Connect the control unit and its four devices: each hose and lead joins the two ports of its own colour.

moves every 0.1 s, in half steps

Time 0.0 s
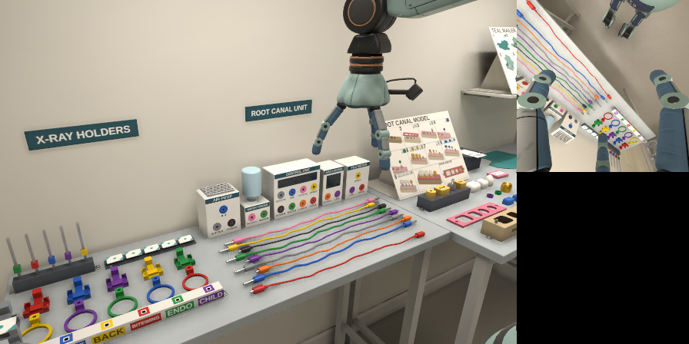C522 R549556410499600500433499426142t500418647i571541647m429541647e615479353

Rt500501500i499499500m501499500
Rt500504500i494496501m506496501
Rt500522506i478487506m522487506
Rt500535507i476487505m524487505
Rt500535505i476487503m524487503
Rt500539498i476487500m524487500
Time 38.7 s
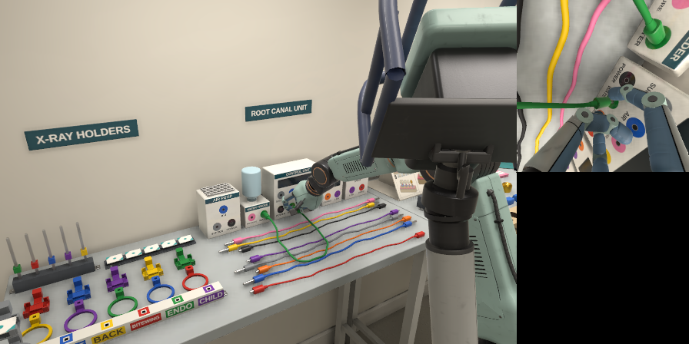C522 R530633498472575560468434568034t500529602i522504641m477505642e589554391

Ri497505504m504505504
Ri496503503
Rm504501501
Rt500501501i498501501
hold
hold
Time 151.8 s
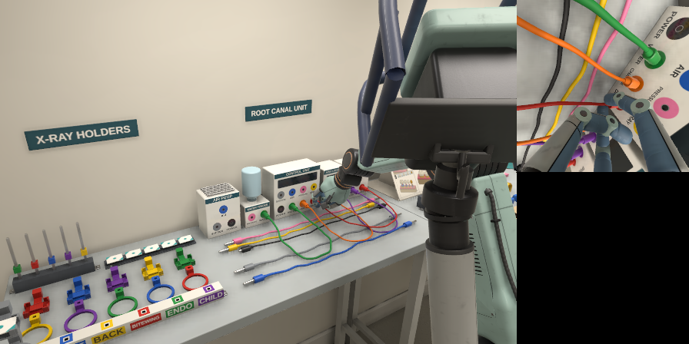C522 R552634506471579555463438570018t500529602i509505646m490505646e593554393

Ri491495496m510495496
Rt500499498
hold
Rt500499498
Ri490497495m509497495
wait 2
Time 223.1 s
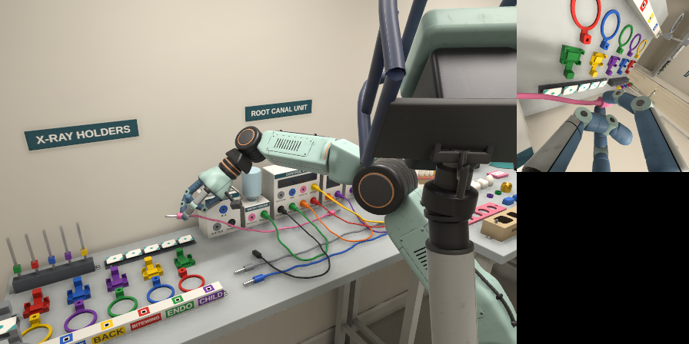C522 R450606443427564476439423480019t500528601i512501644m487502645e563571403

R447400467494514520500
R462392469494514518500
R476386477496512517500
R488384482496512517500
R497382488496512517500
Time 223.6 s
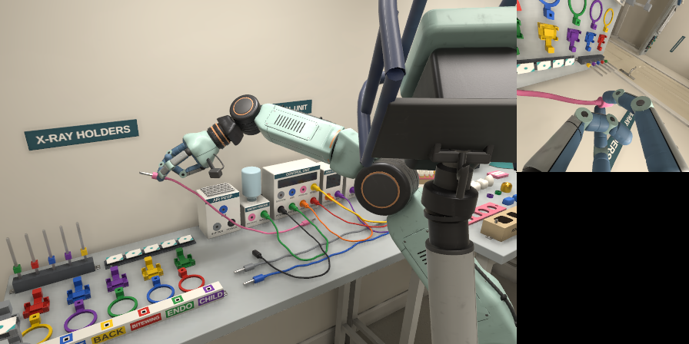C522 R442575437416551483450414490019t500528601i512501644m487502645e562569398

R502384491498512519500
R504384491499512521500
R506384490497512521500
R504382491495514526500
R502386491496514528500
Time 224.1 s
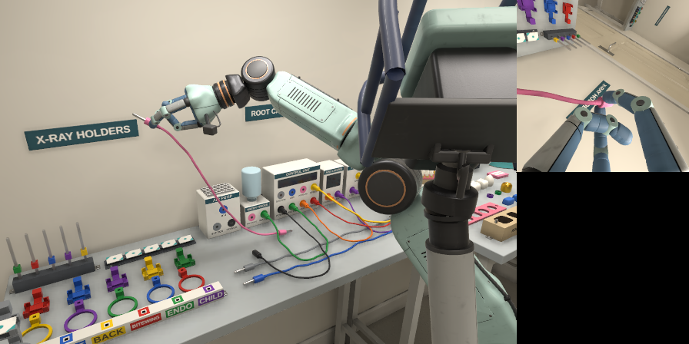C522 R442543435406532493468405498019t500528601i512501644m487502645e562567395

R504382491498516529500
R505386495501518531500
R512388497501520531500
R523394503500524529500
R549410516500528520500
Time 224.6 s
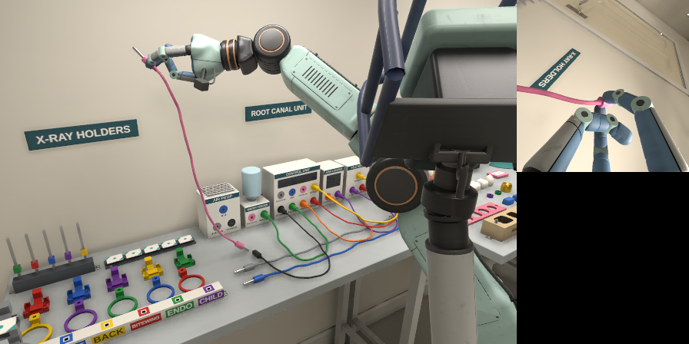C522 R447512435401507512493400501019t500528601i512501644m487502644e564564391

R576432528502530510500
R595468540499532496500
R600504545495532487500
R602532543494532481500
R599550539493530479500
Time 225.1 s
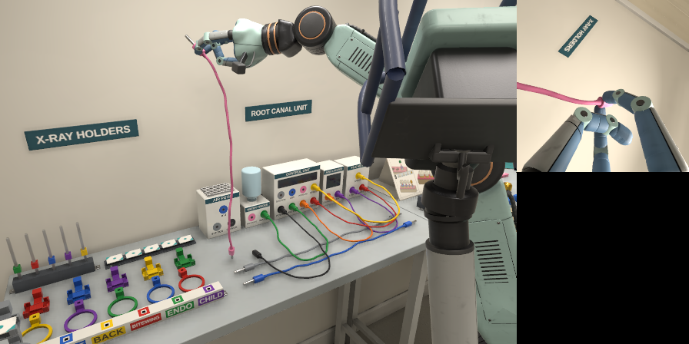C522 R473510446409515539487401506019t500528601i512501644m487502644e586552382

R590564535491530479500
R583572531489530480500
R578580528489528480500
R575582524487526480500
R577586522485526481500
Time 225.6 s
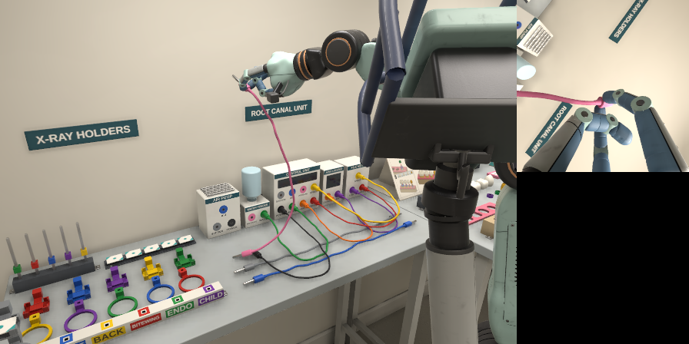C522 R496531454425534558474406521019t500528601i512501644m487502645e606547372

R574586520486524483500
R576588520486522483500
R576586520484520483500
R576586520483520481500
R574586520483518481500
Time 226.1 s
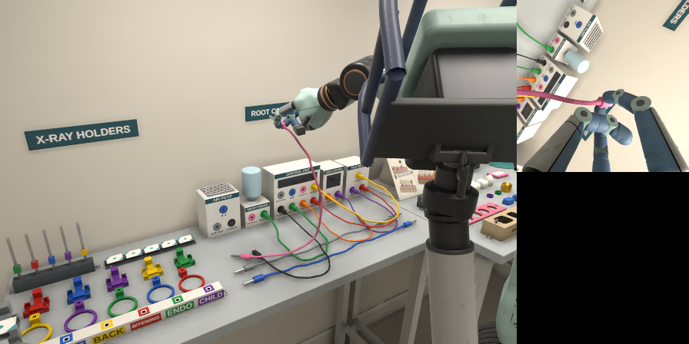C522 R517556459444552564466415539019t500528601i512501644m487502645e615546363

R571586523482516484500
R572588527480516486500
R569590534480516486500
R562588539482514485500
R556592549482512485500
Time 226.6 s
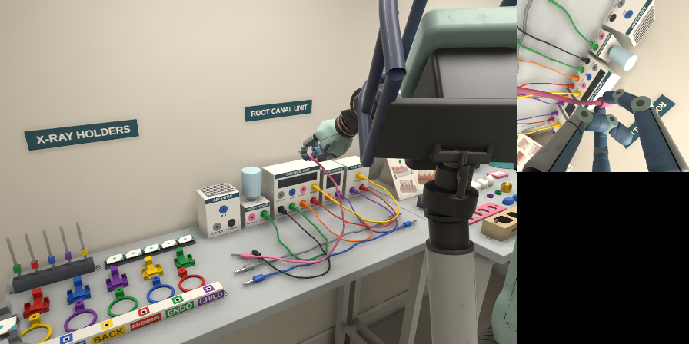C522 R535578466458567561463426556019t500528601i512501644m487502645e611546357

R548592557483510487500
R537590565486510491500
R528588570488508492500
R520582569490506492500
R514570564492506494500
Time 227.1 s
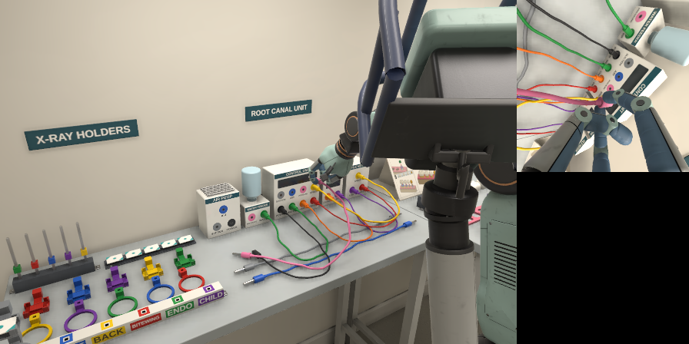C522 R545602484469578554462437568019t500528601i512501644m487502645e600547370

R509554551495506495500
R506540538497504497500
R503524524498502498500
R503512514
R502506508
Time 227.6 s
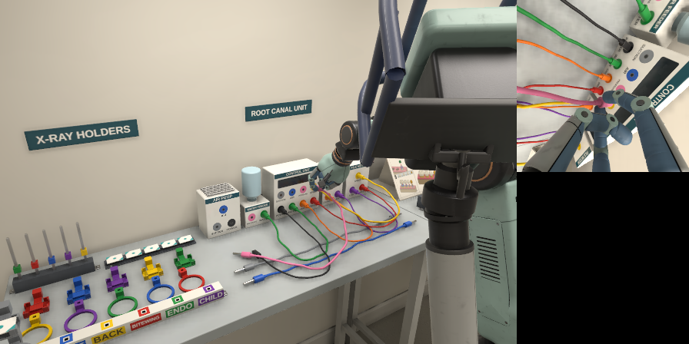C522 R547613493472581552462441571019t500528601i512501644m487502645e596549380

hold
R500500500
hold
R500500500
hold
R498502500
R493514504
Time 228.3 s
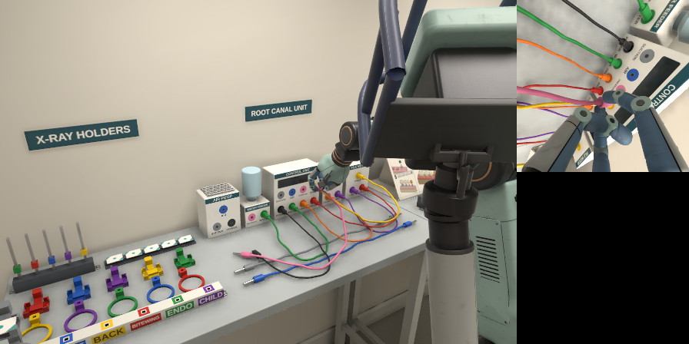C522 R547613494472580553462441571019t500528601i512501644m487502645e596549380

R488526509502502502500
R485530514
R485528514504502501500
R488518511
R493508506500500502500
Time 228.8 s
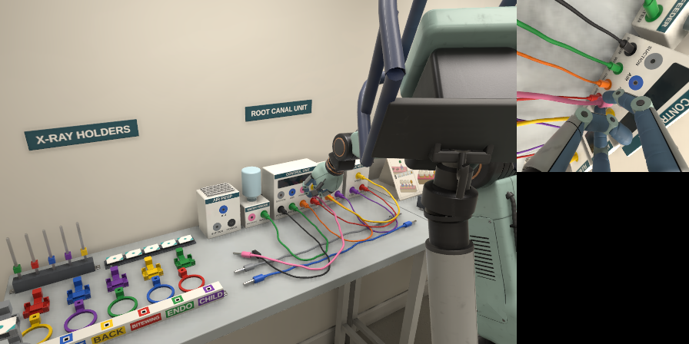C522 R543620497472579555464439570019t500528601i512501644m487502645e594551384

R499504504
R500502502
hold
hold
R499500504
R498502509
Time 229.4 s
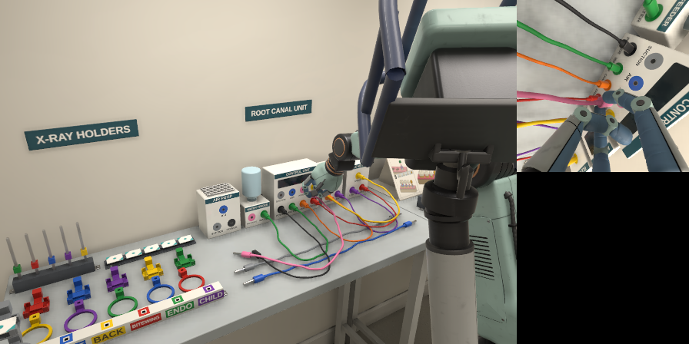C522 R543620497472579555464439570019t500528601i512501644m487502645e594551385

R496502509
R495500507
R495500507
R494500510
R493500514
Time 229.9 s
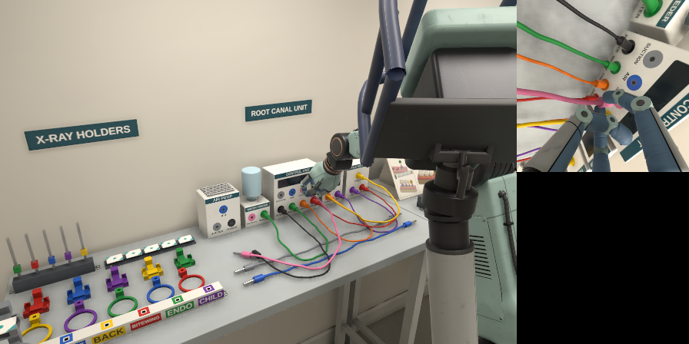C522 R542620499472579555464439570019t500528601i512501644m487502645e593552387

R493500514
R496500509
hold
R497502505
hold
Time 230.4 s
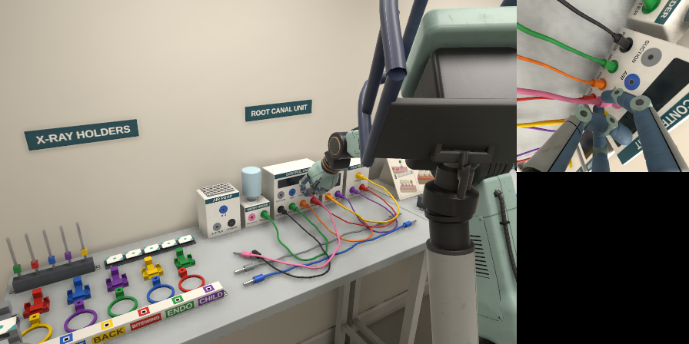C522 R541620501472579554464439570019t500528601i512499644m487499644e592553389

hold
hold
R496500509
R491498514
R490500519
R489502517
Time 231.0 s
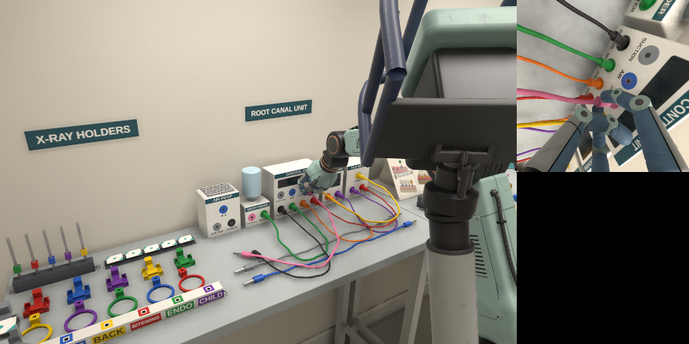C522 R540620503472579554464439570019t500528601i512498643m487498644e591553390

R492500512
hold
R499504504
R502504500
hold
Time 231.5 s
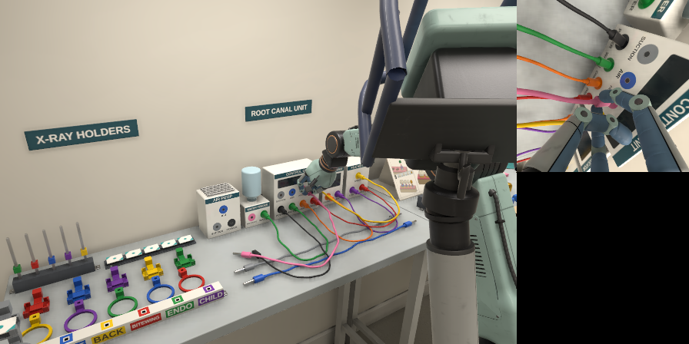C522 R540620504472579555464439570020t500528601i512496642m487496643e591554391

hold
R498502502
hold
Ri500503498m500503498
Ri509505499m491505499
Rt500500501i509505499m491506499
Ri509505498m491506498
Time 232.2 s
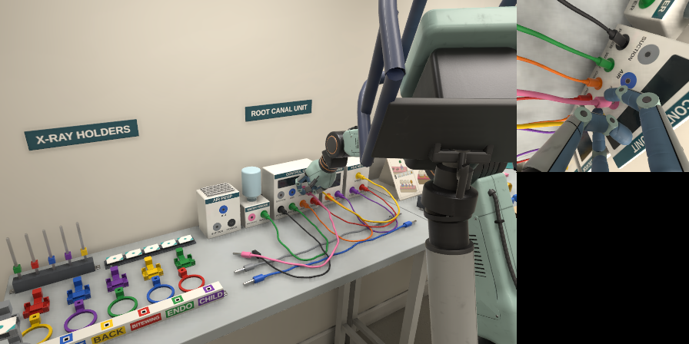C522 R540620504472579555464439570029t500528602i519501641m480502642e591554391

Ri506507502m494507502
Ri500507504m500506504
Ri497506504m503505504
Ri496503503m505503503
Ri497502502
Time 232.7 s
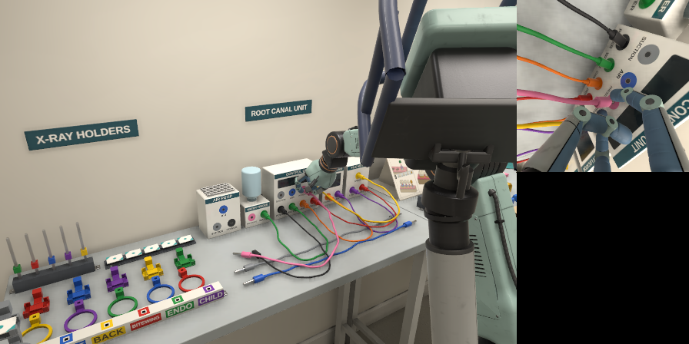C522 R540620504472579555464439570033t500528602i520509645m480510646e591554391

hold
hold
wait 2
R503502493
R507502486
R512502479502498500500
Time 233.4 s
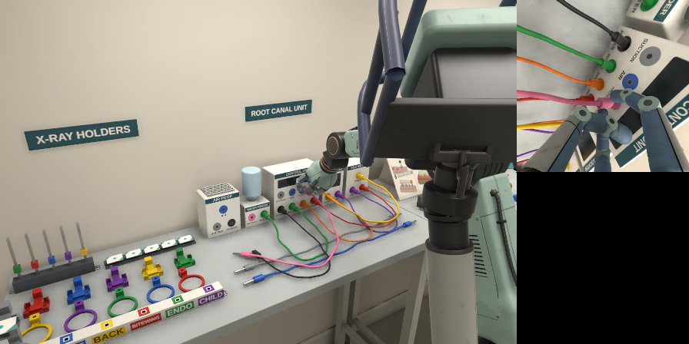C522 R541620502472579555464439570031t500528602i518510647m482510647e592553389

R515504476
R510504481
R504502491
R501502496
hold
